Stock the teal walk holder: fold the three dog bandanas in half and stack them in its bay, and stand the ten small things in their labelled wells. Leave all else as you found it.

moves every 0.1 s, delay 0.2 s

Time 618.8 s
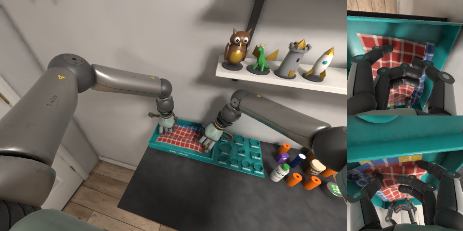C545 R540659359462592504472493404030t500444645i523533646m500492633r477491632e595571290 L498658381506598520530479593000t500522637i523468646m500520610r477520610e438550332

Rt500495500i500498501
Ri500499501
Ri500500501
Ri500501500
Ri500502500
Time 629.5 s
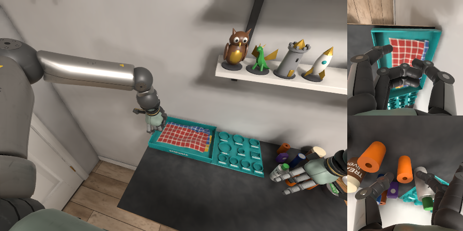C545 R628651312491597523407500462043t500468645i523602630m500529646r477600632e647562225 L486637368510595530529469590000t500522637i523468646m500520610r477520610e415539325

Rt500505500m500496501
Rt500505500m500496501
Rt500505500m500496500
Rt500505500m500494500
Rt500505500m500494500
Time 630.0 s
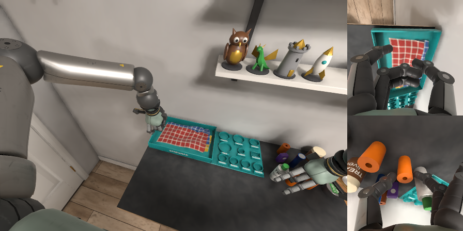C545 R628651312491597523407500462032t500474645i523602630m500524647r477600632e647562225 L486637368510595530529469590000t500522637i523468646m500520610r477520610e415539325

Rt500502499m500496499
Rt500505498i500499501m500491497r500501499
Rt500508497i500495504m500486495r500497502
Ri500492506r500494505
Rt500510497i500493506m500486495r500494505
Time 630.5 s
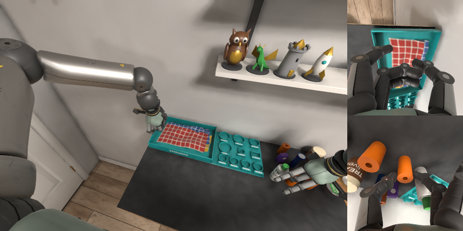C545 R628651312491597523407500462027t500476645i523601631m500522647r477599632e647562225 L486637368510595530529469590000t500522637i523468646m500520610r477520610e415539325

Ri500494505r500495503
R499499499i500493504r500496503
Rr500497502
Ri500497502r500495503
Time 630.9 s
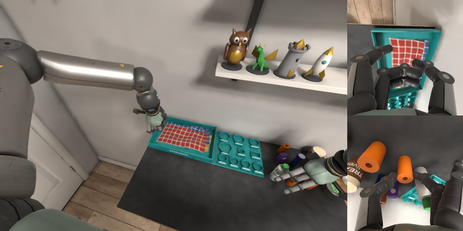C545 R628651312491597523407500462026t500477645i523593637m500521647r477591639e647562225 L486637368510595530529469590000t500522637i523468646m500520610r477520610e415539325

R499496499r500498501
R500492497r500498501
R499487495r500497501
R498483494
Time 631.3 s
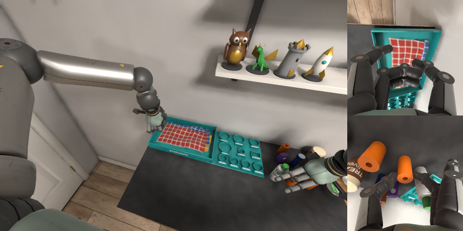C545 R628650312491597523407500462026t500477645i523586642m500521647r477587641e647562225 L486637368510595530529469590000t500522637i523468646m500520610r477520610e415539325

R493482490499501501500r500496502
R486483485499502501500r500495502
R479485483500503500500
R472488483500503500500r500496502
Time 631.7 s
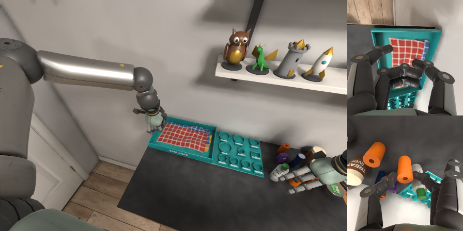C545 R627644309490597522407499463026t500477645i523587642m500521647r477583643e647560222 L486637368510595530529469590000t500522637i523468646m500520610r477520610e415539325

R469491486500503500500
R471494494500503500500
R471496502499503500500
R471498509499503500500e496498526 Le502501501
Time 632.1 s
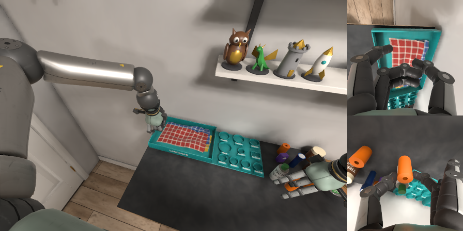C545 R617640303492597523406500467026t500477645i523587642m500521647r477579645e648559219 L486636369510595530529469590000t500522637i523468646m500520610r477520610e415539325

R470499514500504500500
R470499518500504500500
R474500519500503500500
R481499519500503500500
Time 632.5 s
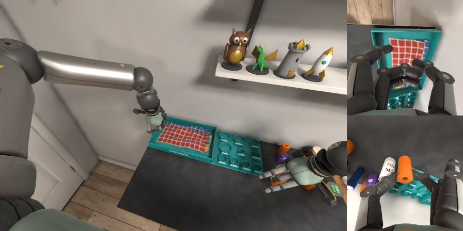C545 R604639306493597523404500472026t500477645i523587642m500521647r477579645e647559228 L486637369510595530529469590000t500522637i523468646m500520610r477520610e415540325

R490500519500503500500
R498503520501502500500
R503506521501501500500
R506508521500501500500
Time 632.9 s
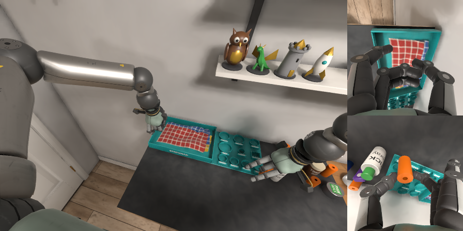C545 R596639315494597523403500477026t500477645i523587641m500521647r477578645e643560241 L486637368510595530529469590000t500522637i523468646m500520610r477520610e415539325

R505508519
R504506514
R503503508e497498507
Le505497501
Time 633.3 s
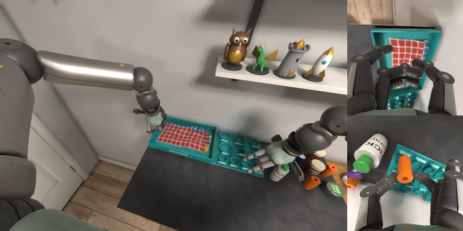C545 R598643325494597523402500478026t500477645i523587641m500521647r477578645e640561247 L486637368510595530529469590000t500522637i523468646m500520610r477520610e415539325

R500498500501501500500
hold
hold
hold
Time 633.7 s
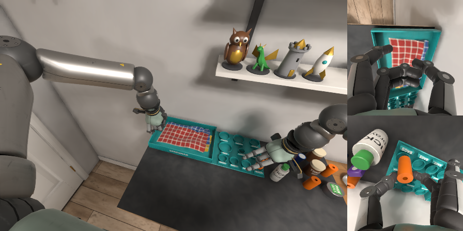C545 R599643327495597524402500479026t500477645i523587641m500521647r477578645e640560248 L487636368510595530529469590000t500522637i523468646m500520610r477520610e416538325

hold
R501501499
R502503500
R502504501
R501504501
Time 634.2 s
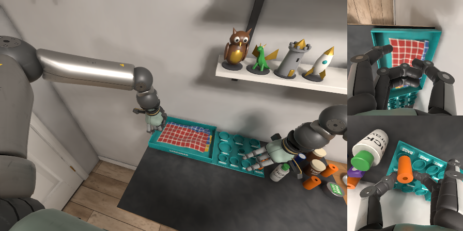C545 R599644327495597524402500479026t500477645i523587641m500521647r477578645e640560248 L486636368510595530529469590000t500522637i523468646m500520610r477520610e416538325

R500504500
R500504499
R500504499
R500505499
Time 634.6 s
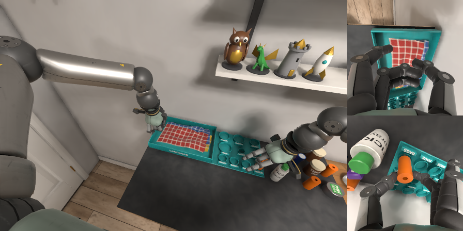C545 R600646328495597524402500479026t500477645i523587641m500521647r477578645e640561249 L486636368510595530529469590000t500522637i523468646m500520610r477520610e415538325

R499505499
R499504499
R500503499
R500502499
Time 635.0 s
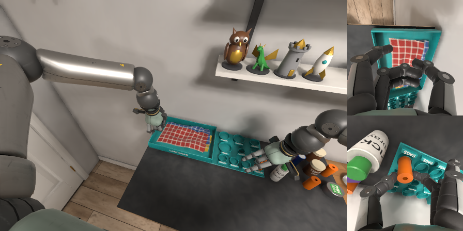C545 R600648328495597524402500479026t500477645i523587641m500521647r477578645e640563249 L486636368510595530529469590000t500522637i523468646m500520610r477520610e415538325

R499502499
R499502499
R500502499
R500502498
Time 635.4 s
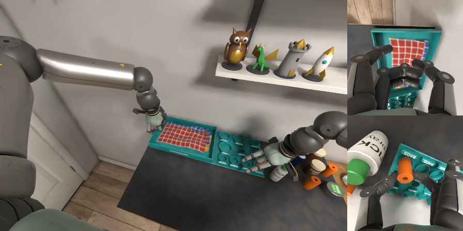C545 R600650328495597524402500479026t500477645i523587641m500521647r477578645e639563249 L486636368510595530529469590000t500522637i523468646m500520610r477520610e415538325

R499499499
hold
hold
hold
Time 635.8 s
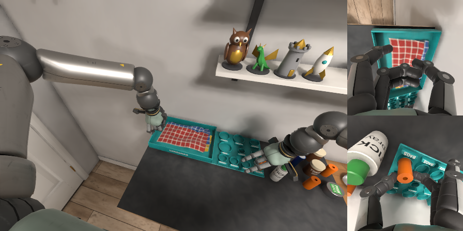C545 R600650328495597524402500479026t500477645i523587641m500521646r477578645e640563249 L486636368510595530529469590000t500522637i523468646m500520610r477520610e416538325

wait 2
Rt500505499i500501499m500492498
R500499498t500501500i500501500m500499500
Rt500499500m500501500
Ri500501499
Rt500499500m500500499
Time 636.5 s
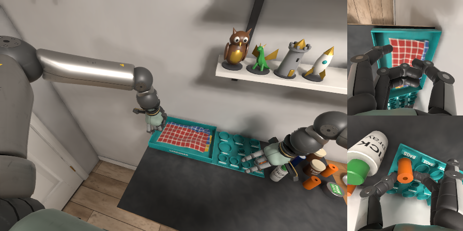C545 R600650328495597524402500479028t500477645i523586642m500522647r477578645e640563249 L486636368510595530529469590000t500522637i523468646m500520610r477520610e416538325

Rt500499500i500499501m500501500
Rt500495500i500498502m500504500
Rt500493500i500508495m500507500r500512494
Rt500495500m500505500r500514492
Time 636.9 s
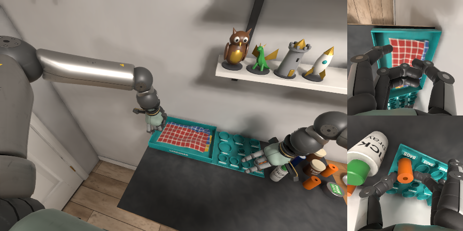C545 R600650328495597524402500479031t500475645i523587641m500524647r477578645e640563249 L486636368510595530529469590000t500522637i523468646m500520610r477520610e416538325

Ri500514490r500517489
Ri500509493r500513490
Ri500507494r500510492
Ri500506495r500507495
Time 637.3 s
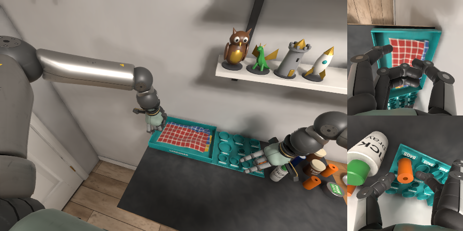C545 R600650328495597524402500479041t500470645i523595636m500529647r477593637e640563249 L486636368510595530529469590000t500522637i523468646m500520610r477520610e415538325

hold
Rr500502498
hold
Ri500501499
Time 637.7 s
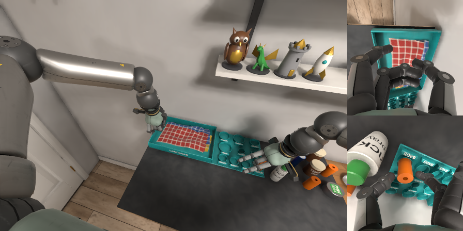C545 R600650328495597524402500479041t500470645i523601631m500529647r477602630e639563249 L486636368510595530529469590000t500522637i523468646m500520610r477520610e415538325

R499497499t500497500m500503500
R499491499t500493500m500506500
R499483499t500490500i500501499m500509500
R500475498t500489500i500502498m500511500
R503470493501500500500
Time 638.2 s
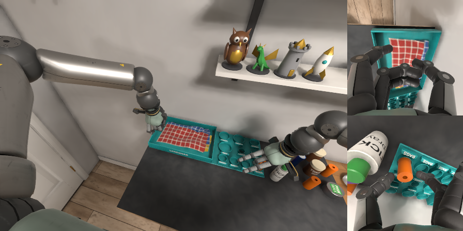C545 R600648328495597524402500479046t500468645i523601631m500531647r477602629e640563249 L486636368510595530529469590000t500522637i523468646m500520610r477520610e415538325

R509466482503499500500
R515469476504499501500t500497500
R521482477504500501500
R527492480505500501500
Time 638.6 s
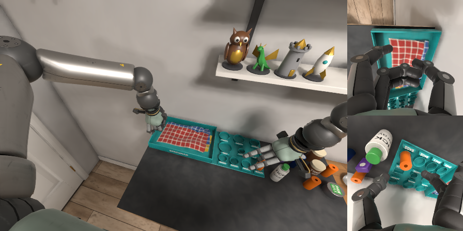C545 R602636324495596526402500479065t500458645i523601631m500541647r477602629e642558242 L487636368510595530529469590000t500522637i523468646m500520610r477520610e416538324

R533498482505500501500
R538499483505500501500
R539499483505500502500
R540499483506500501500
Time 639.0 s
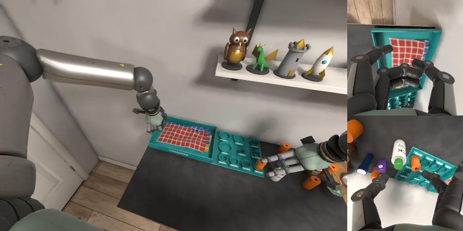C545 R613631316493594533402500478067t500457645i523601631m500542647r477602629e647558225 L486636368510595530529469590000t500522637i523468646m500520610r477520610e415538325

R540500485505500501500
R539502488505500501500
R539506490505500501500
R540509491504500501500
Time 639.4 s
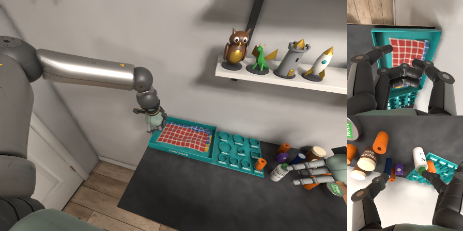C545 R631631309491591540402500478067t500457645i523601631m500542647r477602629e648558208 L486636369510595530529469590000t500522637i523468646m500520610r477520610e415538325

R539511491504501500500
R537513492505501500500
R533516492505500501500
R528518493504500501500
